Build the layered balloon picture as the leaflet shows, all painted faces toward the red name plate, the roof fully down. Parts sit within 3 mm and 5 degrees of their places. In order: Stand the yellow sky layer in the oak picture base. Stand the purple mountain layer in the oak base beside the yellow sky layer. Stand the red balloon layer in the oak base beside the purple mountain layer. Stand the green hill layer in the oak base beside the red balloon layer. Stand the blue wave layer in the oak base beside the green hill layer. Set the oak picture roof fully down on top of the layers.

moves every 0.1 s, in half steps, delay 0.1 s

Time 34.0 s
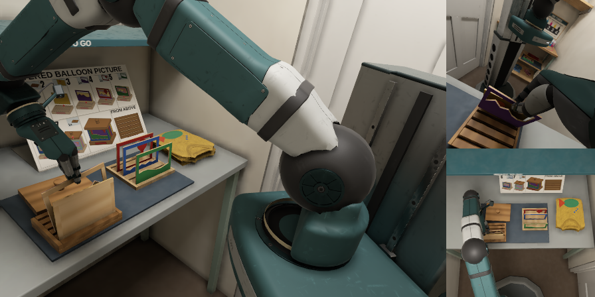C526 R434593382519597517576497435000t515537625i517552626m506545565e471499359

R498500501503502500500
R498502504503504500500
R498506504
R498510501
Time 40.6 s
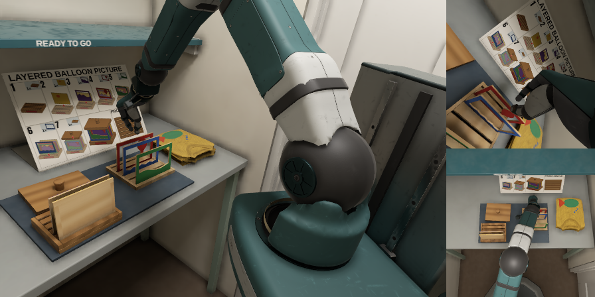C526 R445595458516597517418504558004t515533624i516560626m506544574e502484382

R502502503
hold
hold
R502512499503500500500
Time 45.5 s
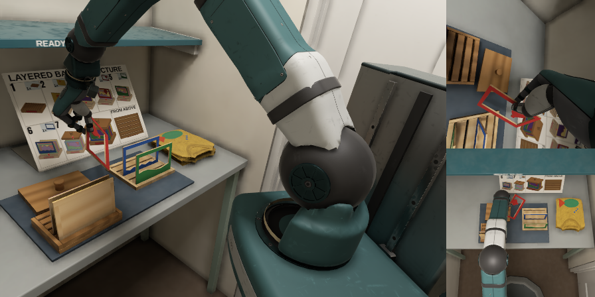C526 R421586427532587539409540485000t515538624i516553626m507544565e490483369

R497496460495452474500
R501496462495452474500
R501498462494452475500
R504500462491450474500
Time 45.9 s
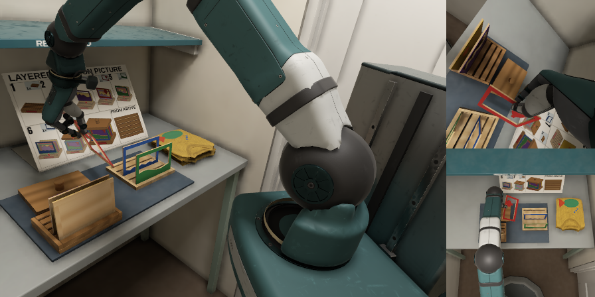C526 R420586420532582548429554456000t515538624i516553626m507544565e487485367

R507500462491450474500
R507498462489452476500
R508498464488452477500
R509500466486452478500
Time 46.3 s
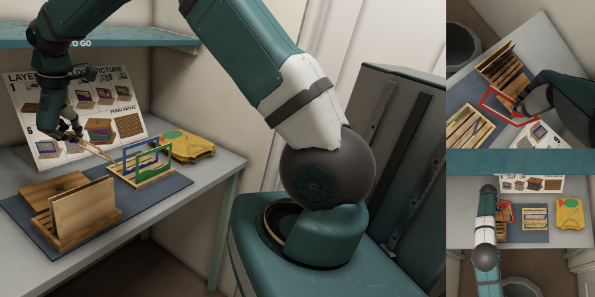C526 R421585412528580553459560432000t515538624i516553626m507544565e484486365

R509502466484452479500
R512502466482452479500
R511502464482452479500
R510504467480452480500
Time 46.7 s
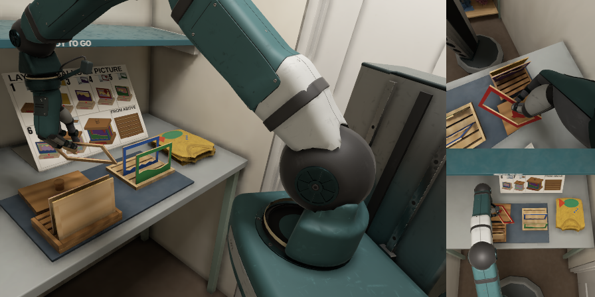C526 R423586405521582553495555417000t515538624i516553626m507544565e481489363

R510506467478454481500
R510506467477454482500
R512508466474454482500
R512510469471454482500
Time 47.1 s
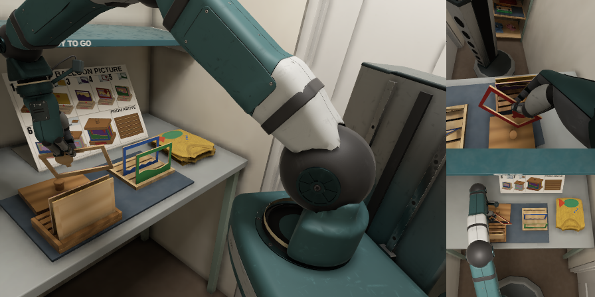C526 R425587398515587546530540414000t515538624i516553626m507544565e477492362

R510512470471456482500
R509516468470458483500
R509516468470460483500
R510516473471466484500
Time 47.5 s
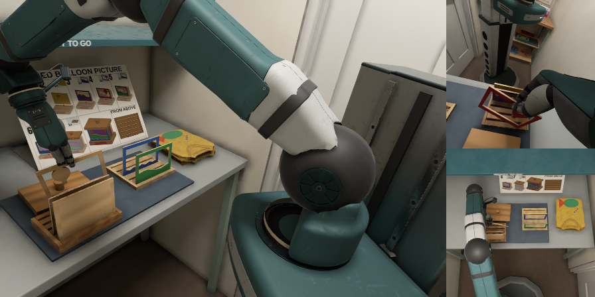C526 R427590391514594531560517422000t515538624i516553626m507544565e473497361

R508514477473470488500
R505512484478478491500
R503508488485486494500
hold
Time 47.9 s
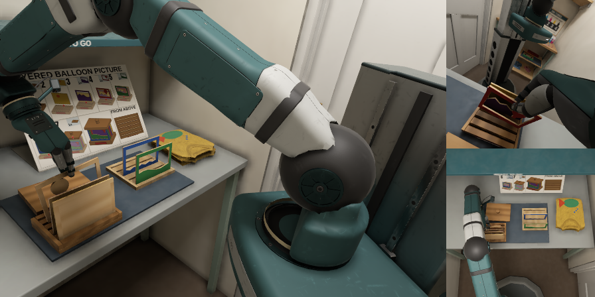C526 R429593386517597518575499434000t515538624i516553626m507544565e470503361

hold
R502500499500500500500
hold
R500500500
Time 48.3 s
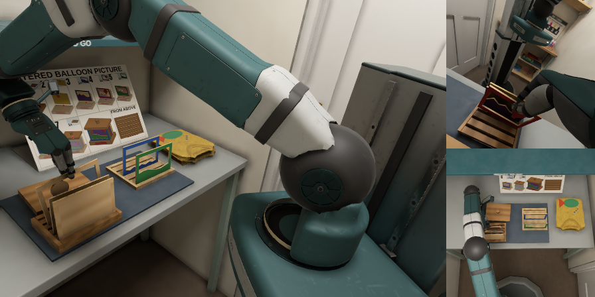C526 R429593385518597517576497435000t515538624i516553626m507544565e469504361

R500500503500502497500
R501504504499502496500
R501508502
R500508500
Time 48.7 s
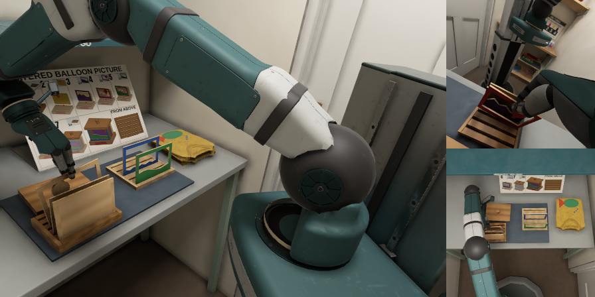C526 R429593386520597516575495434000t515538624i516553626m507544565e468505361

R500510500
R500512500
R500512500
R500510500
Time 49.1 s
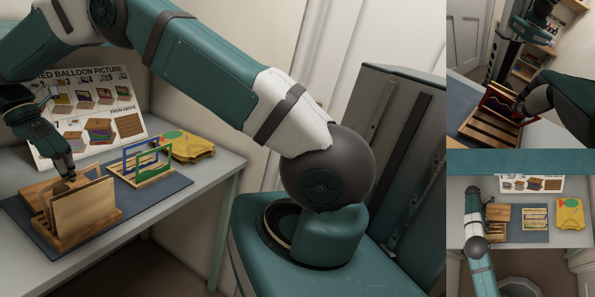C526 R429595386520597516575495434000t515538624i516553626m507544565e468507362

hold
hold
hold
R495502494502500499500
R492504489
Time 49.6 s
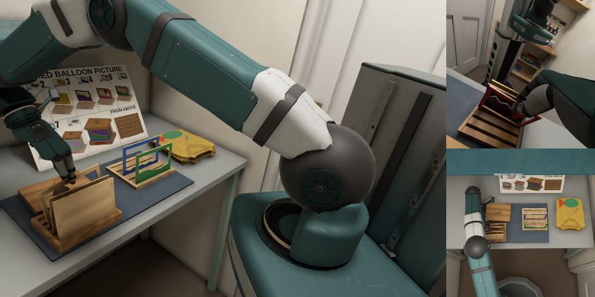C526 R429597386520597516575495434000t515538624i516553626m507544565e468508362

R494506492502500499500
R499506498
R505508506
R508508511498500501500
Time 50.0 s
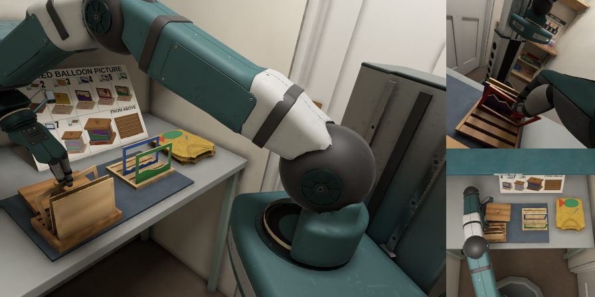C526 R428598385521596517575495434000t515538624i516553626m507544565e467509361

R510508513497500502500
R510508513497500502500
R508508511497500502500
R507508510
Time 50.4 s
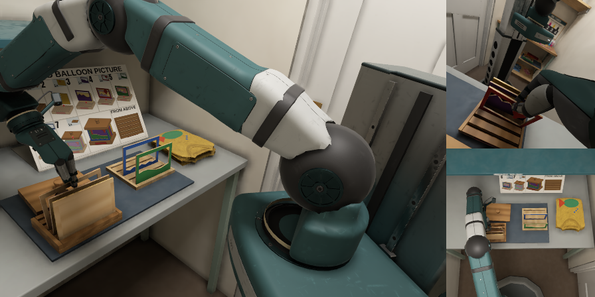C526 R430599387520597515575495434000t515538624i516553626m507544565e467509363

hold
R503502500
hold
R500500500
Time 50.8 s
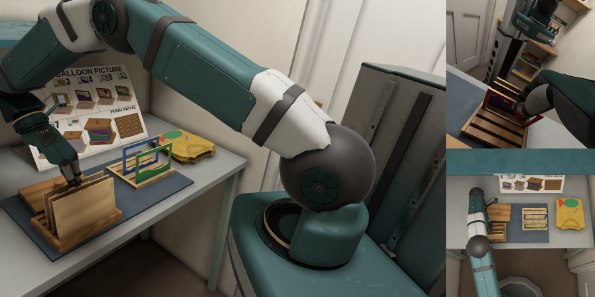C526 R431601388519597514575495434000t515538624i516553626m507544565e468509364

Rt501505499i501495498
R497500502496500495500t500502500i500498500
R494500505493500488500t500499500i500501500
R494500505491500482500t500497500i500503500
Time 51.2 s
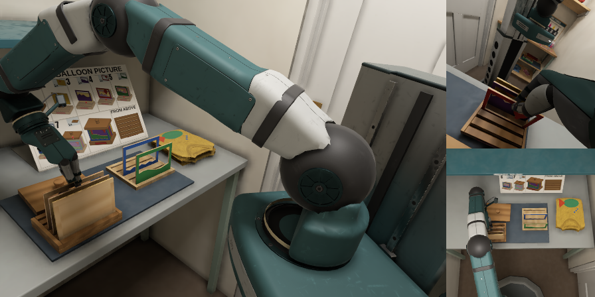C526 R431600388520597514575494434000t515538624i516553626m507544565e467510364

R494498502491500482500t500496500
R497486500493500488500
R500472500t500497500i499505500m500500502
R503466500504502502500t500499500
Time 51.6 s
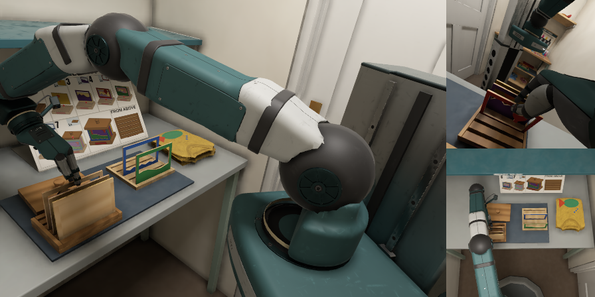C526 R430598389531595508574481435001t515534624i516556626m507544565e465520366

R507466502511506504500m500499507
R514470509522518509500
R522476519531528512500m500501504
R526482525539538516500m500500502
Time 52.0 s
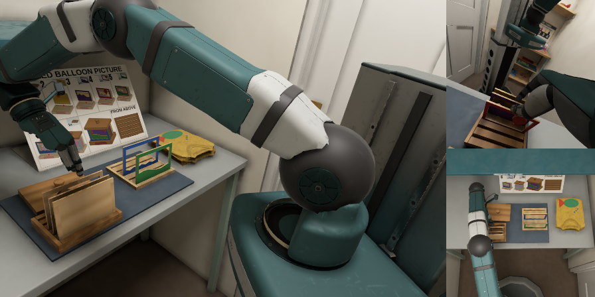C526 R432592390528595516569492428003t515533624i516560626m507543571e467511365

R529488528542544516500m500500502
R528492531542548516500m500500502
R528492534539550516500m500500502
R525494536538552517500
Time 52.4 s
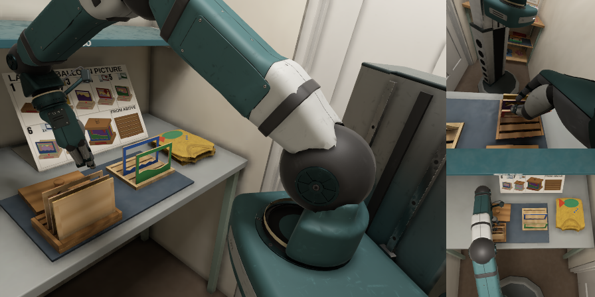C526 R437590397526590535542522412004t515533624i516560626m507544573e476496365

R524494539536554518500
R523496540533556518500
R522496539530556517500
R522498539529556518500
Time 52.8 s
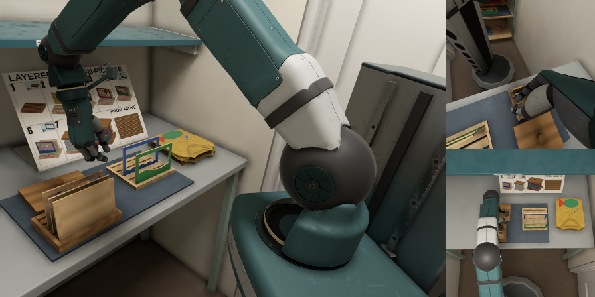C526 R442589405531584545502547412004t515533624i516560626m507543574e484487366

R520498540527556520500
R520500540526556521500
R521500542523558520500
R520500540521558522500
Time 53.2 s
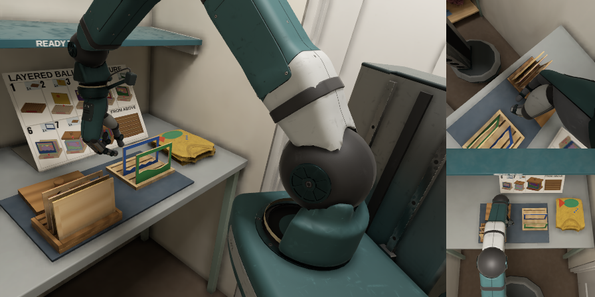C526 R447589414538580546462559429004t515533624i516560626m507543574e492481367

R521502542521558524500
R521504542519558526500
R521504542518558527500
R520504543515558526500
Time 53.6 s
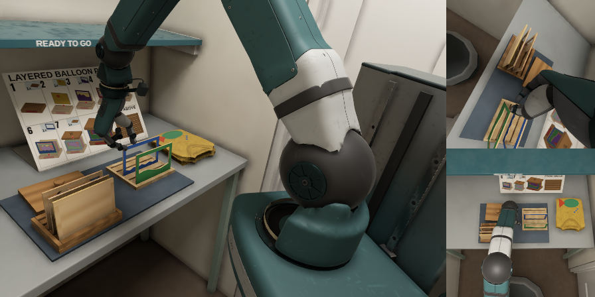C526 R451589422543581540428557461004t515533624i516560626m507543574e498476368

R522504543514558529500
R522506543514556529500
R524508542514554532500
R524510542512554533500
